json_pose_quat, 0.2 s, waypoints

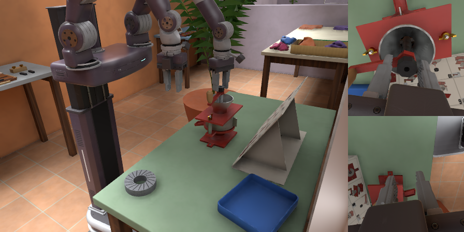R 396 -110 306, 1 0 -100, -100 -4 -1, 32. L 502 109 248, -1 0 -100, 51 86 0, 42. Base. Camera 805 -874 622, -43 79 -44, 89 46 -4
{"right": {"position": [0.396, -0.110, 0.306], "rotation": [0.003, -0.721, 0.693, -0.001], "gripper": 0.032}, "left": {"position": [0.502, 0.109, 0.248], "rotation": [0.003, -0.264, -0.965, 0.001], "gripper": 0.042}, "base": [0.000, 0.000, 0.000]}

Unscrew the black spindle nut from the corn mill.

{"left": {"position": [0.502, 0.110, 0.248], "rotation": [0.000, -0.483, -0.876, 0.000]}}
